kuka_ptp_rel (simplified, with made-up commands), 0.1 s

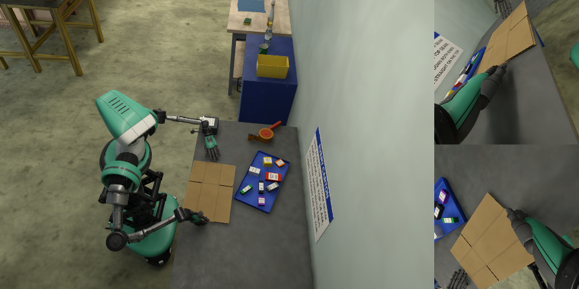R joints 7 60 -9 122 74 -63 116, 453 -182 878, 19 91 -36, 35 -40 -85, 31, tips 56 104 74, 27 143 97, 4 155 100, -19 149 91, -40 123 85. L joints 8 51 -4 92 92 -67 -77, 457 324 755, 15 -10 -98, -34 93 -14, 29, tips 55 -104 74, 27 -143 97, 4 -153 103, -17 -145 97, -39 -121 88. Torso joints 232. Base. Camera 579 -1037 2457, -4 65 -76, 100 9 3

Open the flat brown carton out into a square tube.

R: PTP_REL {A1 0.27, A2 -0.23, A3 -0.41, A4 0.19, A5 -0.46, A6 -0.05, A7 0.41}
R: GRIP(30.8)
R: SET_ring({ring_x -0.1, ring_y -0.7, ring_z 0.9})
L: PTP_REL {A1 -0.05, A2 0.01, A3 0.04, A4 0.01, A5 0.04, A6 0.00, A7 -0.04}
L: GRIP(30.4)
L: SET_middle({middle_x -0.1, middle_y -0.2, middle_z -1.3})
